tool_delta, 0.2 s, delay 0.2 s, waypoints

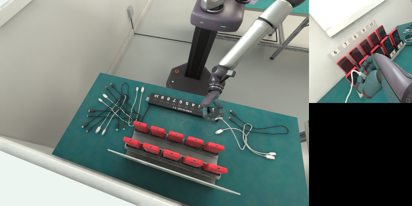R 232 592 204, 28 32 -91, -95 -6 -31, 2, tips 17 34 106, 19 57 108, 7 45 63, -10 43 56, -22 41 51. Base. Camera 754, -5 89 45, 100 6 0

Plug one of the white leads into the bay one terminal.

R539511512462520511499t501505498i501494497m500499501r500499501l500500500
